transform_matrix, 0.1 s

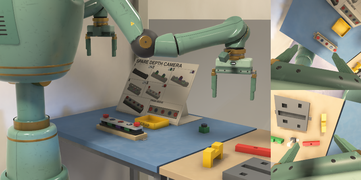R 170 -678 234, 0 0 -100, 0 100 0, 110. L 405 -76 331, 0 0 -100, 0 -100 0, 110. Base. Camera -1145 -882 496, 91 38 -18, 38 -92 -1
right matrix: -1.000 0.000 -0.001 0.170 0.000 1.000 0.001 -0.678 0.001 0.001 -1.000 0.234; gripper: 0.110
left matrix: 1.000 -0.001 -0.001 0.405 -0.001 -1.000 0.001 -0.076 -0.001 -0.001 -1.000 0.331; gripper: 0.110
base: 0.000 0.000 0.000

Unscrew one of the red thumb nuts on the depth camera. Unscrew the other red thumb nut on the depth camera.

right matrix: -1.000 0.000 0.000 0.170 0.000 1.000 0.000 -0.677 0.000 0.000 -1.000 0.234
left matrix: 1.000 0.000 -0.001 0.405 0.000 -1.000 0.001 -0.075 -0.001 -0.001 -1.000 0.331
base: -0.012 -0.029 0.000
